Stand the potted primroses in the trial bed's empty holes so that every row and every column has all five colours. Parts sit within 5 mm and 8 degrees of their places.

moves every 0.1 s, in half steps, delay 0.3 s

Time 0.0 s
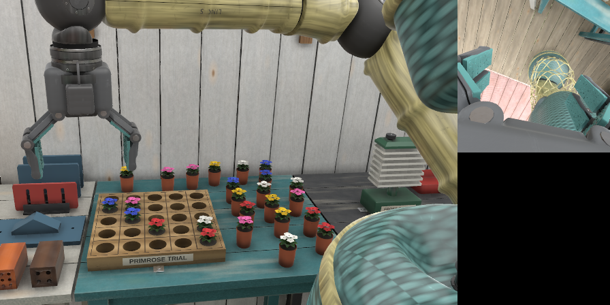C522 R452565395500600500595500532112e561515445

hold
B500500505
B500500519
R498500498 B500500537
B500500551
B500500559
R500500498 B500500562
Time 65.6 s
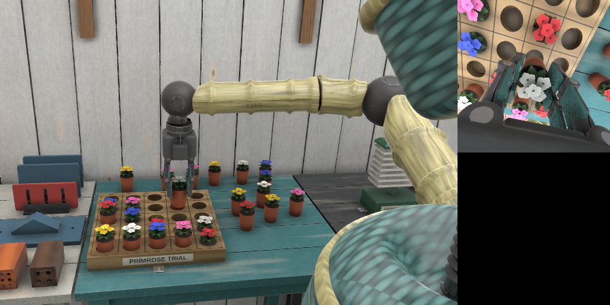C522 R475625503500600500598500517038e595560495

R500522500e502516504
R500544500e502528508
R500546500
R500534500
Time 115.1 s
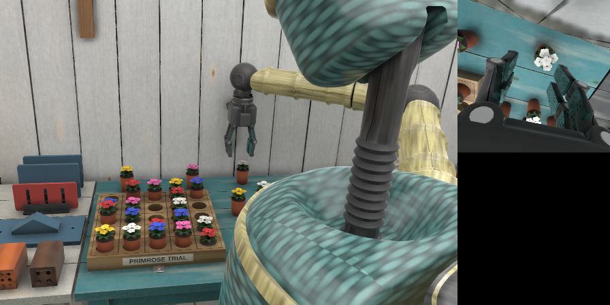C522 R519627578500600500598500519057e621570516

R500500498
hold
hold
R498524498
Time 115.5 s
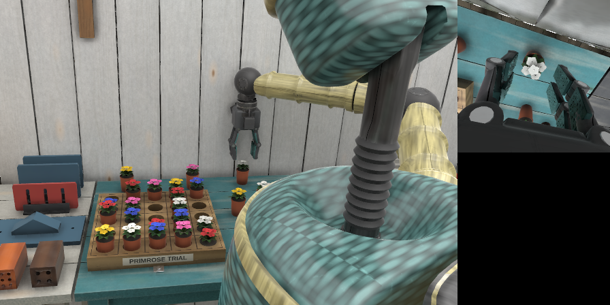C522 R520629579500600500598500519057e621571516

R498548498
R500560500
R500558500500500500490
R500538498
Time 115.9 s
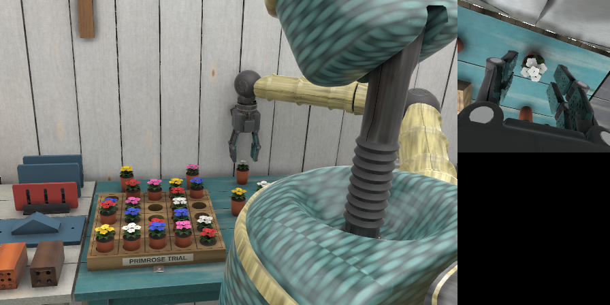C522 R520635579500600500598500519057e621572516

R500518498
hold
hold
R500498500500500500489
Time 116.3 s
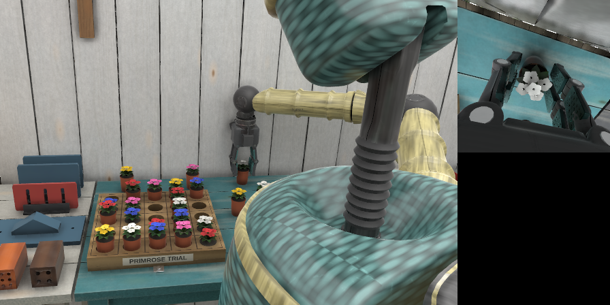C522 R520644579500600500598500519047e621575517

hold
R498498498
hold
R500494498
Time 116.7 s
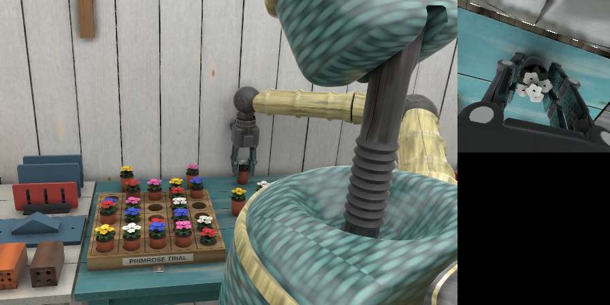C522 R520644579500600500598500519038e621575517

R500478498
R498456498
R488428492
R475408483
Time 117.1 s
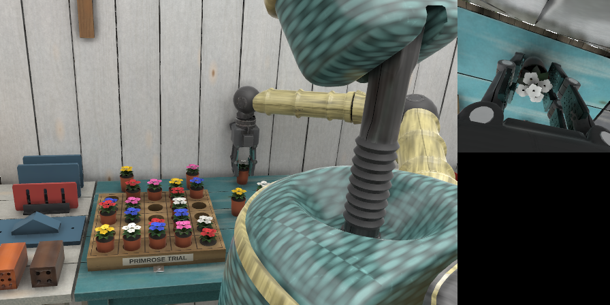C522 R520641579500600500598500519038e622575516

R455408472
R437424462500500500500e462470503
R420448455e448478508
R412466449
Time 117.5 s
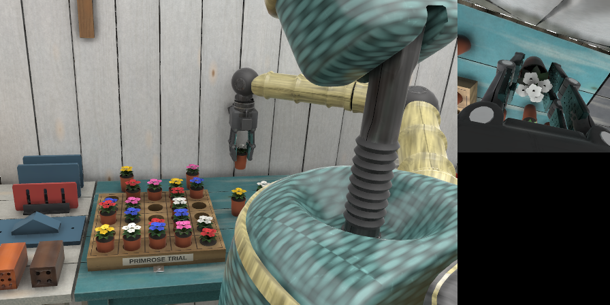C522 R515625576500600500598500519038e618567516

R408480448
R406490446
R406498444
R406500446500502500500
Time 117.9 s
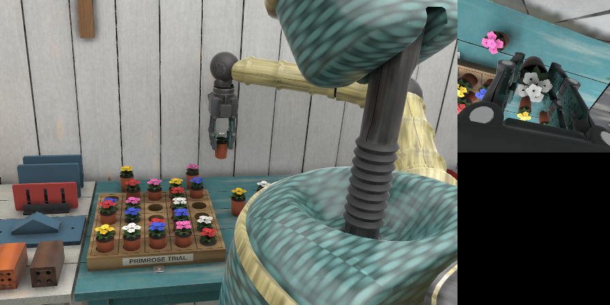C522 R496616566500600500598500519038e606562518

R406498446
R406498446
R408500444e426496501
R408500444e424498499
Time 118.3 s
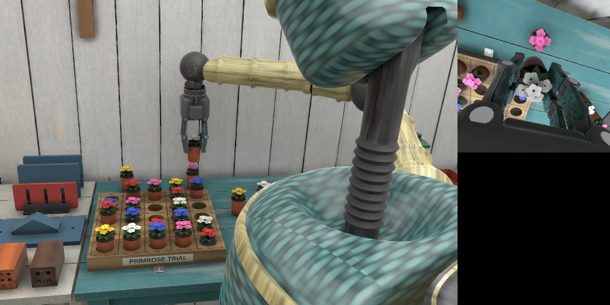C522 R476616554501600500598499518038e590559519

R408500446
R406498446
R406498446
R406500446
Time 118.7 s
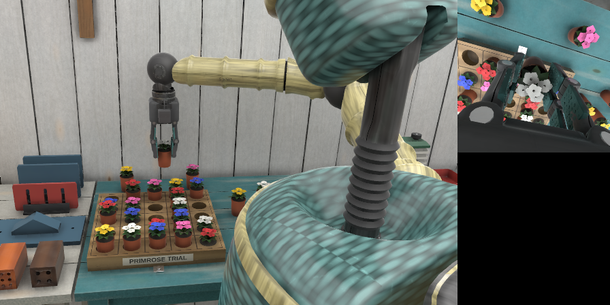C522 R453616541501600500598499518038e572558518

R410502447
R418504451
R441520464
R465536479
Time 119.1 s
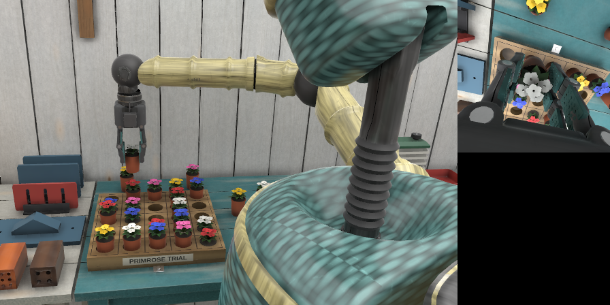C522 R435616530501600500598499518038e553556515

R488542494
R498534498
R500520498
hold
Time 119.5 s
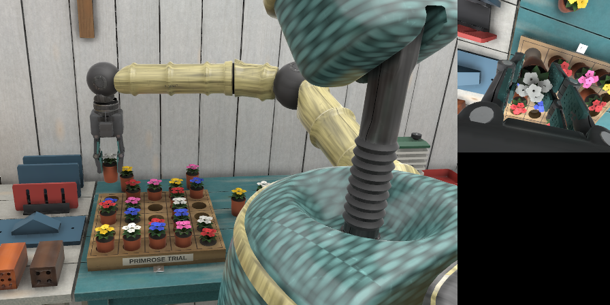C522 R426623525501600500598499518038e545559513

hold
hold
R500522498
R500542498
R500546500
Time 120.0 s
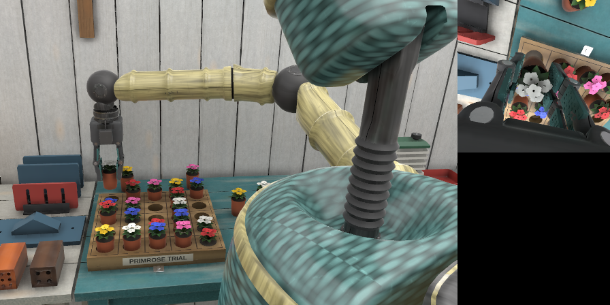C522 R426625525500600500598500518038e545560513

R500534502
R502528500
R500526498
R500524500
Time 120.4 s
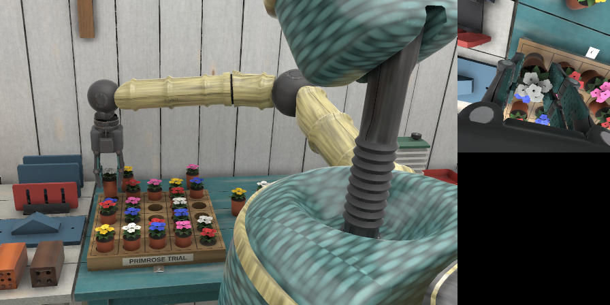C522 R426633525500600500598500518038e544564514

R500522500
R500514498
R500508498
hold
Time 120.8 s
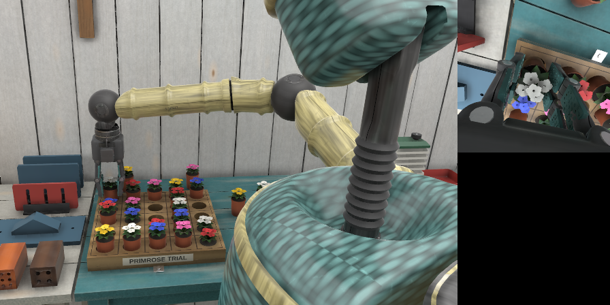C522 R426639525500600500598500518038e544567515

hold
R500500500
hold
R500500500500500502508
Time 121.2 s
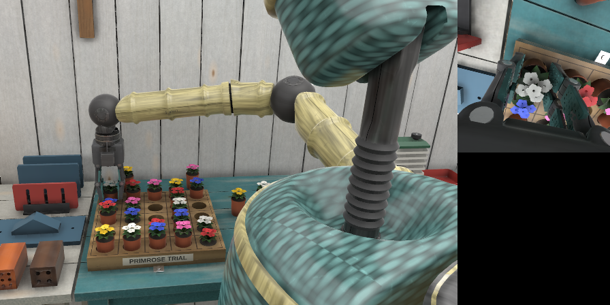C522 R426641525500600500598500518038e544567515

hold
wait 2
R500496500
R500482500
R500464500
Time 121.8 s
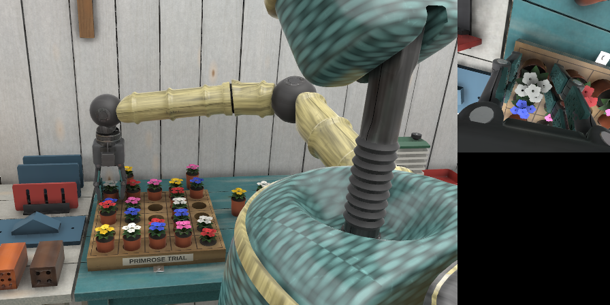C522 R426641525499600500598500518047e545567515

R500442502
R500430510500500498510
R503446538
R507472566
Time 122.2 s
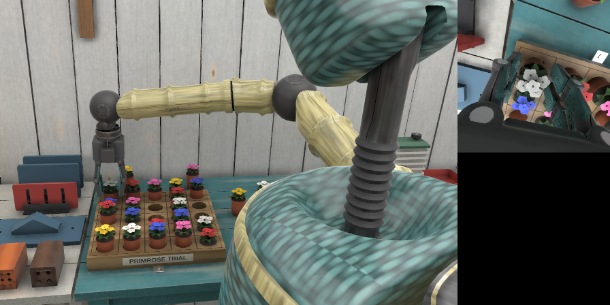C522 R426636525499600500598501518047e545564515

R511490588
R512498596
R510504592
R509512584502498500500
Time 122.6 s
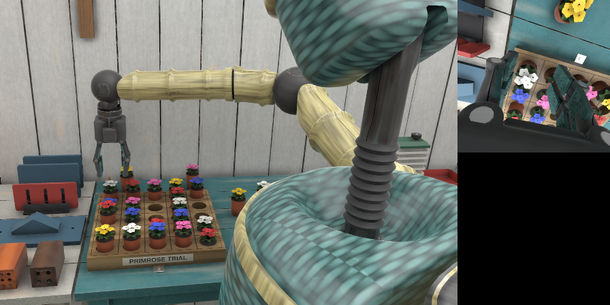C522 R427626536500600500598500518056e545562514

R506518558
R503520532
R500512512
hold
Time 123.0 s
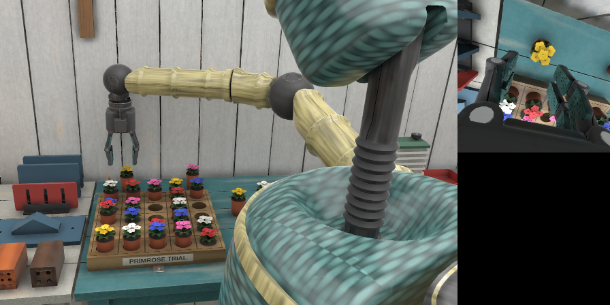C522 R429627555500600500598500518056e542566514

hold
hold
R500526500
R502550498
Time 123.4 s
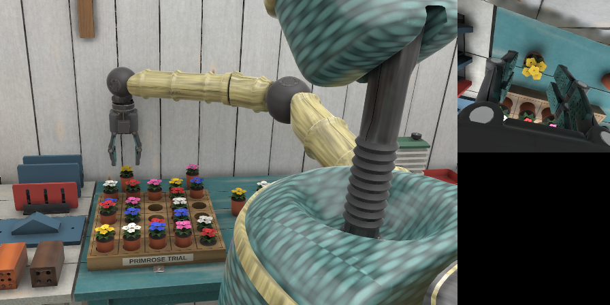C522 R430629558500600500598500519056e541567514

R502562500
R500556500500500502490
R498538496
R500518498500500500500
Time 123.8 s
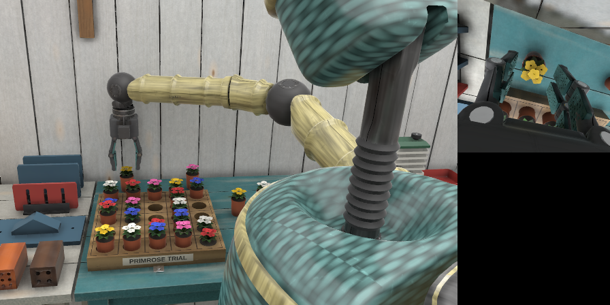C522 R430637558500600500598499518056e542571515

hold
hold
R498498498500500500489
hold
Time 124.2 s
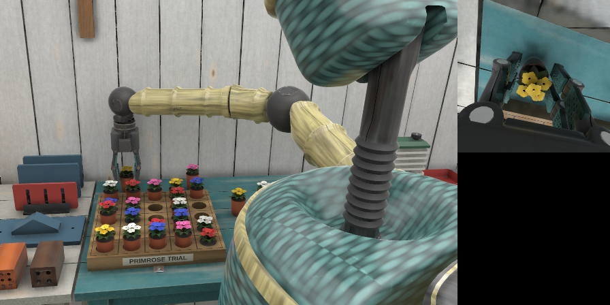C522 R430644558500600500598500518046e542574516

hold
R500500500
R500496500
R500480500
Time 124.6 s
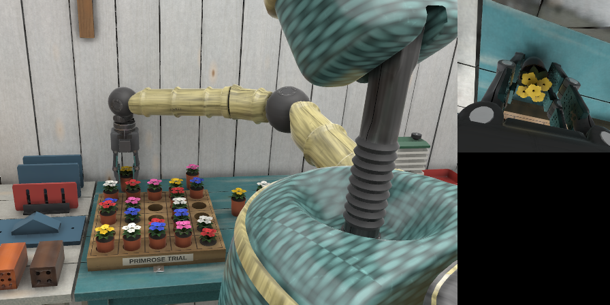C522 R430644557500600500598500518038e542574516

R500460496
R504432488
R507412476
R510410458
R516424437
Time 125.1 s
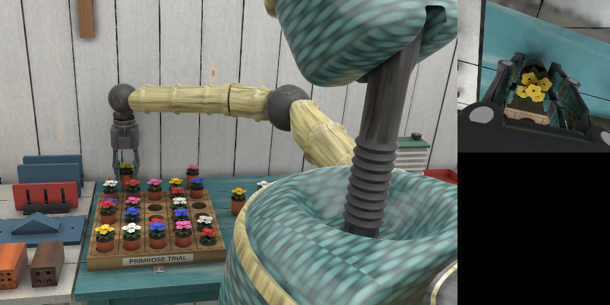C522 R430638557500600500598500518038e543570515

R521444421
R525460411
R524478403
R524490401e538488505
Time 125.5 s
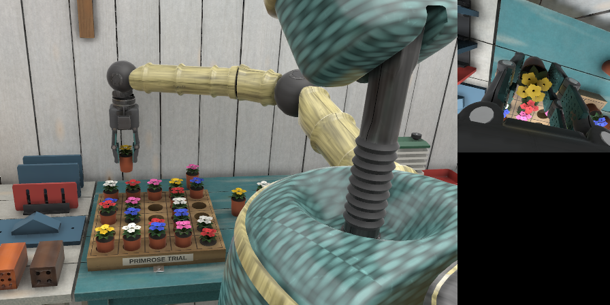C522 R433620546500600501598500518038e550560515

R524498399e534490503
R526500399e528486501
R526500399498502500500
R524502399
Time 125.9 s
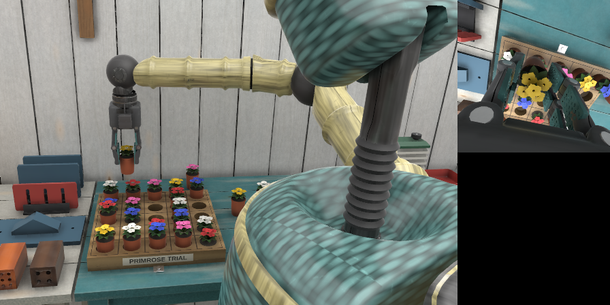C522 R438616525500600501598500518038e559555515

R524508401
R524514401
R522524407
R521534421
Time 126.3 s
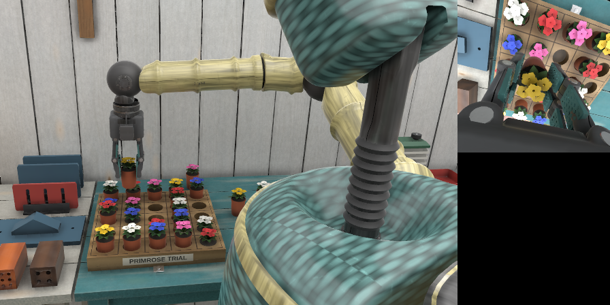C522 R444616504499600501598501518038e563551515

R512538449
R505534476
R502520492
hold
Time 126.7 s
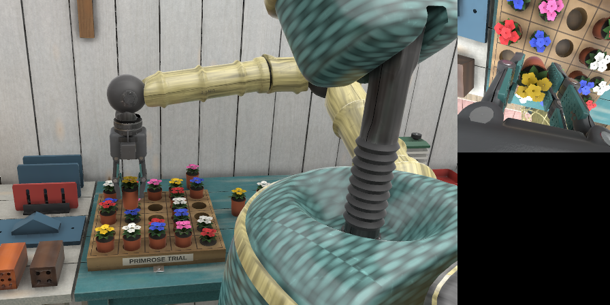C522 R448622485499600501598501518038e564551515

hold
R500522498
R500546498
R500546500
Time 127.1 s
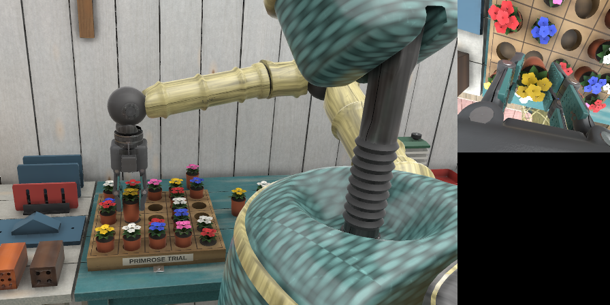C522 R449625484500600500598500518038e564552515

R500534500
R500528498
R500526500
R500524500e496518504
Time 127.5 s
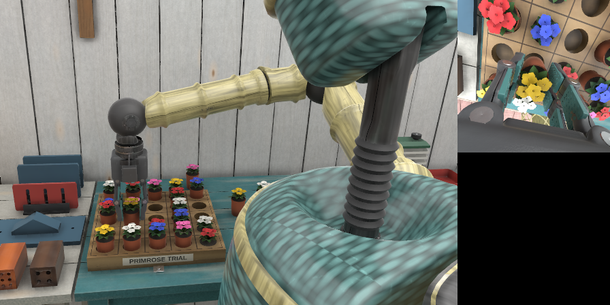C522 R449633484500600500598500518038e562556516

R500522500
R500516498
R500508498
hold
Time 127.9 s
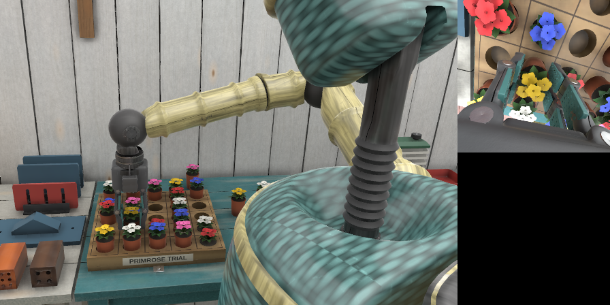C522 R449639484500600500598500518038e562559517

R500502500
hold
hold
R500502500500500500508
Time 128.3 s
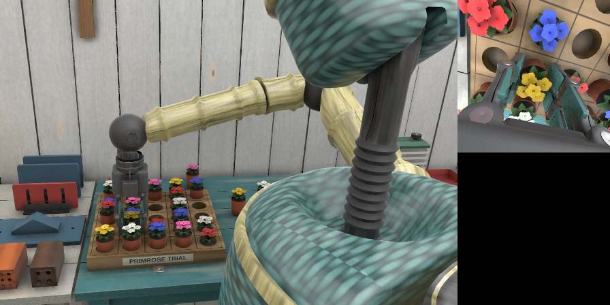C522 R449641483500600500598500518038e562559517

hold
hold
hold
R500488500
R500470500
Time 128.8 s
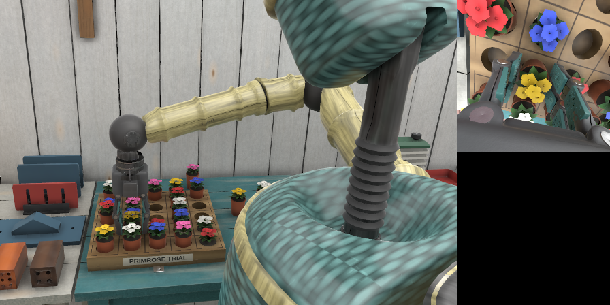C522 R449641484500600500598500517046e562560517

R500448500
R504432500
R524438509500500498510
R555462524
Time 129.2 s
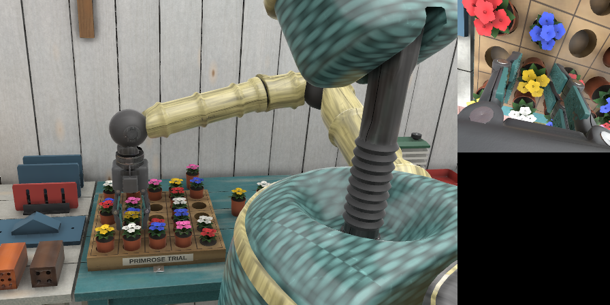C522 R449635484499600500598501518046e563557516

R579484535500500500500
R594496540
R598500540e608520508
R598500542
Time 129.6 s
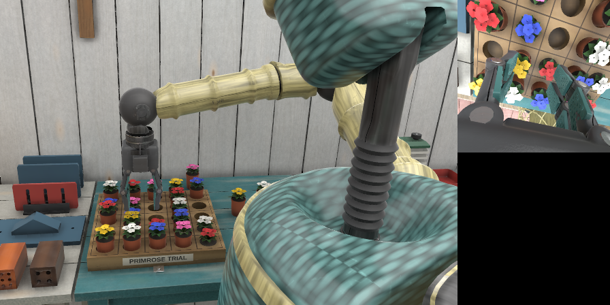C522 R460626488500600500598500518056e575553517

R598500542
R598500542
R596500542
R596500540
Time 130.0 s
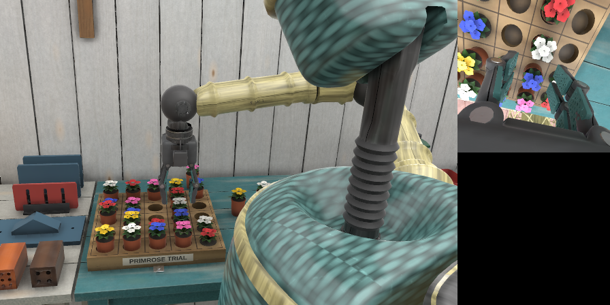C522 R481626497499600500598501518056e599557517

R598500542
R598500542e599536476
R598498542
R598500542
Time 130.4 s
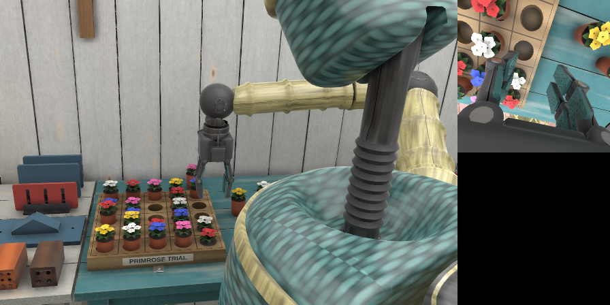C522 R503626507499600500598501518056e623562513

R598500540
R596498540
R596498542500498498500
R598500542
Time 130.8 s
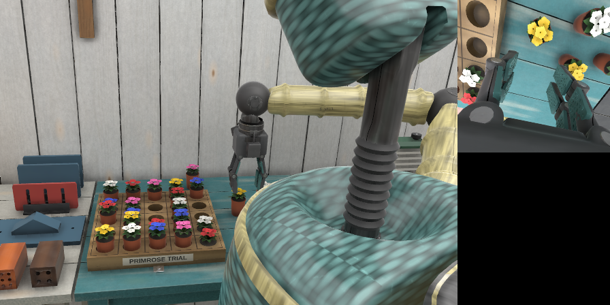C522 R524626516499600500598501518056e644570506

R596502542
R592504541
R573512531
R545518518
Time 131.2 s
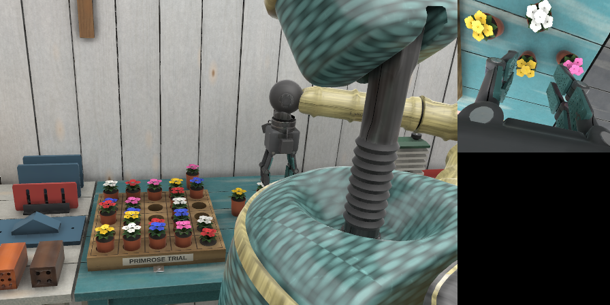C522 R546626525499600500598501519056e662578496

R518516509
R504506504
R500500500
hold
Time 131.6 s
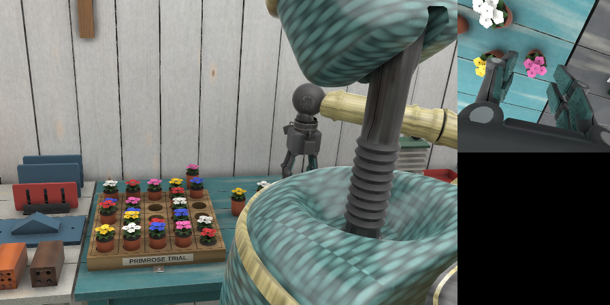C522 R557629530499600499598501519056e670584490

hold
R498524500
R496548498
R498560500
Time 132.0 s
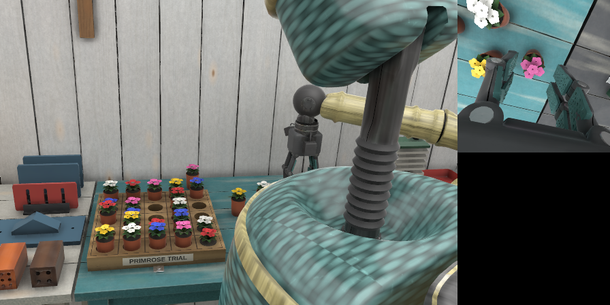C522 R557630530500600500598500519056e670584490

R498556500500500500490
R498536498
R500518496
R500506498
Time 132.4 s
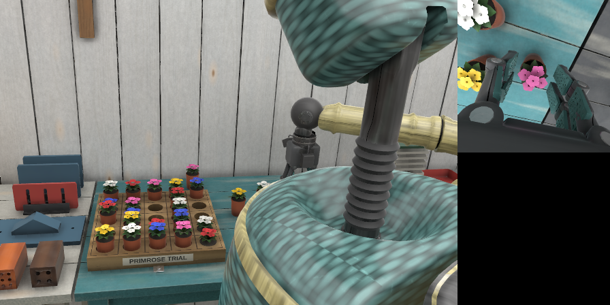C522 R557642530500600500598500518048e670586490

hold
R498498500502500500489
hold
R500498498500500500500
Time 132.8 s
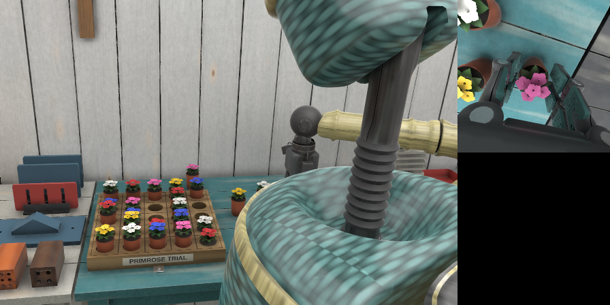C522 R557644530500600500598500519046e670586490

hold
R500496500
R500478500
R498454498
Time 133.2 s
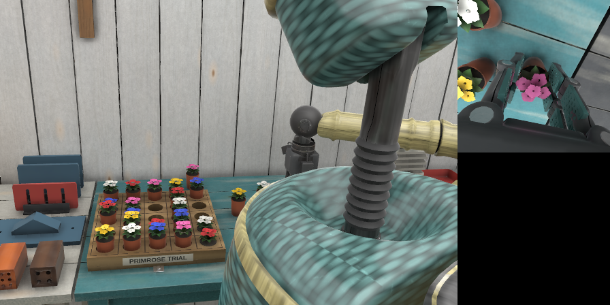C522 R557644530500600500598500519039e670586490

R492424494e490486506
R482402493e484480513
R457408484
R431426475
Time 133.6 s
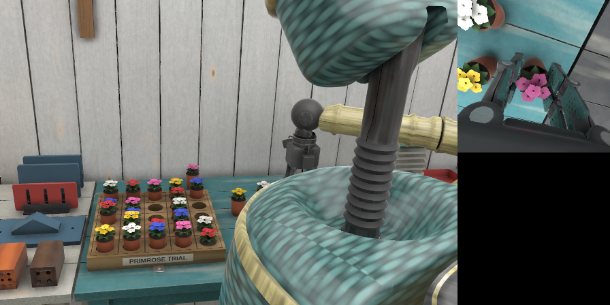C522 R557634530500600500598500519039e670585490

R411450467
R401470464
R396484462
R394494462
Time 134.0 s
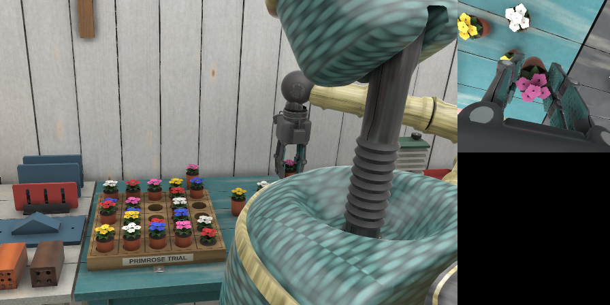C522 R543618525500600500598500519039e659575498

R396500462500502502500
R396502462e407466536
R394504460e403470534
R396512462e401478532
